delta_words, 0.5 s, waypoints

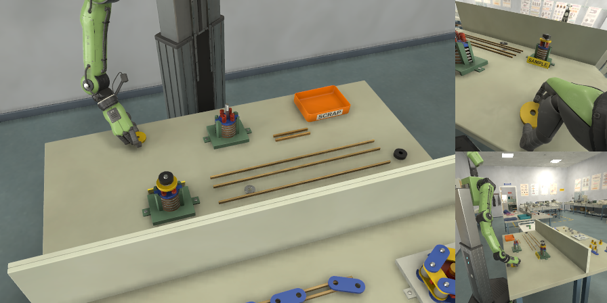R -299 949 973, 36 93 12, 32 0 -95, 31, tips 16 15 109, 16 79 109, 6 44 72, -10 40 64. Base. Camera 1749, -1 72 69, 100 1 0

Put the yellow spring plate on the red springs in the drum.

R right 9 up 31 near 3 ccw 7 close 16t499504500i501496498m500500494r500500495 B500500500
